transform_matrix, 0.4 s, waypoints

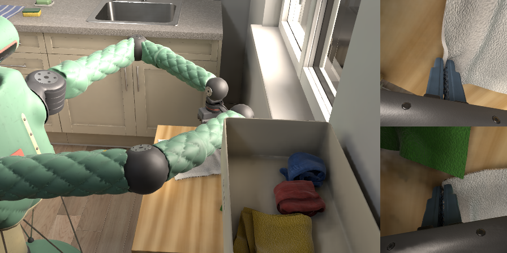R 739 357 15, -6 -4 -100, -77 -63 7, 4. L 615 519 15, -5 -5 -100, -77 -63 7, 4. Camera 897 -751 933, -23 79 -56, 96 29 3
right matrix: 0.633 -0.772 -0.061 0.739 -0.774 -0.632 -0.044 0.357 -0.004 0.075 -0.997 0.015; gripper: 0.004
left matrix: 0.633 -0.772 -0.054 0.615 -0.774 -0.631 -0.048 0.519 0.003 0.072 -0.997 0.015; gripper: 0.004

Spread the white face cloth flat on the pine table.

right matrix: 0.627 -0.777 -0.062 0.733 -0.779 -0.625 -0.045 0.352 -0.004 0.076 -0.997 0.033; gripper: 0.000
left matrix: 0.628 -0.776 -0.057 0.607 -0.778 -0.627 -0.046 0.514 -0.001 0.073 -0.997 0.033; gripper: 0.005
